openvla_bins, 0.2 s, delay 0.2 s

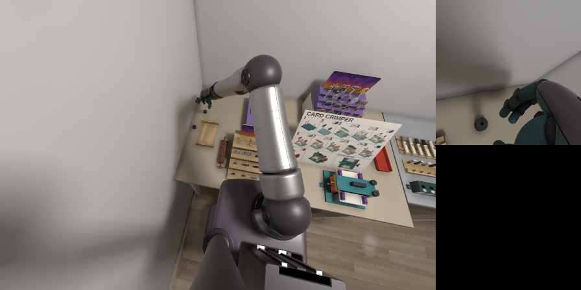R -63 -243 971, 1 43 90, -52 -77 37, 30, tips 15 24 125, 24 69 126, 6 69 125, -10 40 66, -22 39 59. Base. Camera 880, 0 -43 -90

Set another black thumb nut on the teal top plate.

127 128 129 127 129 127 80 128 128 128 128 128 128 128 128 128 128 128 128 128 128 128 128 128 128
